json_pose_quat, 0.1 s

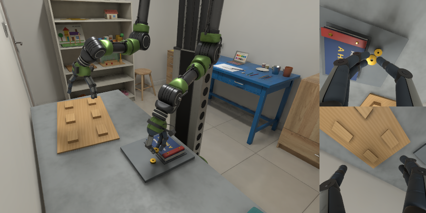R 578 -174 224, 19 5 -98, -47 88 -5, 122, tips 0 -70 146, 12 69 147, -12 69 147. L 494 264 83, 0 0 -100, 100 0 0, 16, tips 0 17 145, 12 -15 146, -12 -18 147. Base. Camera 957 701 611, -65 -60 -46, -69 73 2
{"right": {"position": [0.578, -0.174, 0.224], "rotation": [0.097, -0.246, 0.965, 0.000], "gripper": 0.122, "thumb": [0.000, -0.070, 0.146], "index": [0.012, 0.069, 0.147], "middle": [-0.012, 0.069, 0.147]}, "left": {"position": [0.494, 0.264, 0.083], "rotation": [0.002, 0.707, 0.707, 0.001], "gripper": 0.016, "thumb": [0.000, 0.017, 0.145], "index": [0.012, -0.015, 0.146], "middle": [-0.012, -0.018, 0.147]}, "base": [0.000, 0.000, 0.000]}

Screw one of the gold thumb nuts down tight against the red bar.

{"right": {"position": [0.579, -0.174, 0.223], "thumb": [0.000, -0.069, 0.146], "index": [0.012, 0.068, 0.147]}, "left": {"position": [0.435, 0.282, 0.081], "rotation": [0.002, 0.680, 0.733, 0.001], "gripper": 0.001, "thumb": [0.000, 0.013, 0.144], "index": [0.012, -0.013, 0.146], "middle": [-0.012, -0.012, 0.145]}}
